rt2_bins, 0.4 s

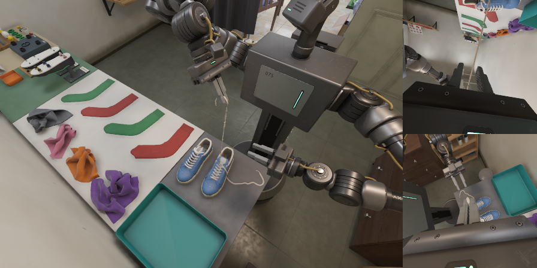R 438 -73 523, 8 57 -82, 99 -13 0, 1. L 406 56 316, 10 -98 -18, 100 10 1, 30. Base. Camera 767 147 920, -41 -39 -83, -65 76 -4

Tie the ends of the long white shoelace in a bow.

0 128 128 128 128 128 128 255 137 97 189 107 125 149 185 128 128 128
